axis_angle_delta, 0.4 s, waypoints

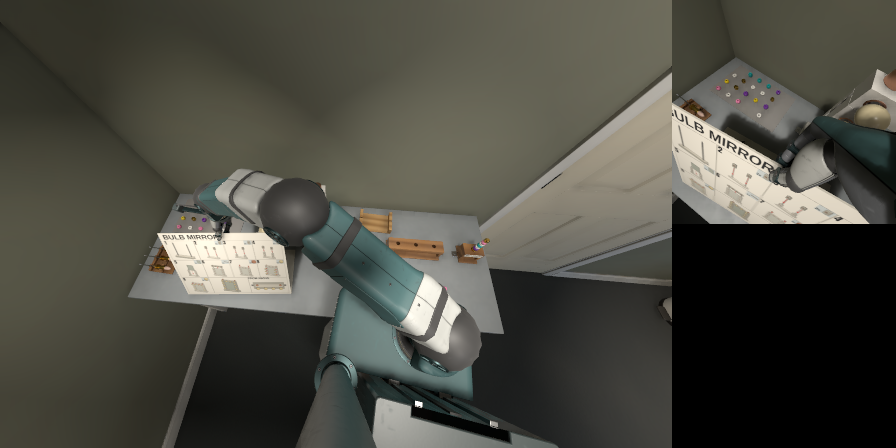R 237 642 254, -53 20 -83, 85 17 -50, 0, tips 15 37 125, 20 49 125, 4 50 125. Base. Head 12 62. Camera 3 187 948, 46 10 -88, 22 -98 0

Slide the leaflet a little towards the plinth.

position: 0.8 0.2 0.1; rotation: -0.70 -0.15 0.70 0.7; thumb: 0.3 1.9 -0.7; index: -0.1 -0.9 -0.4; middle: 0.1 -0.5 -0.3
base: 0.0 0.0 0.0
